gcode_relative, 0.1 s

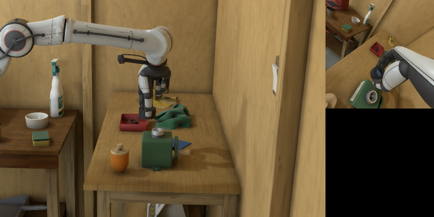R 691 99 163, 2 0 -100, 8 100 0, 49, tips 21 32 176, 34 102 178, 8 102 178, -14 60 79, -31 59 72. Camera 398 -1622 726, 19 93 -30, 98 -19 3

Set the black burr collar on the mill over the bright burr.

G91 G1 X4.6 Y-15.6 Z2.2 A-0.1 B0.2 C3.4 S34.4
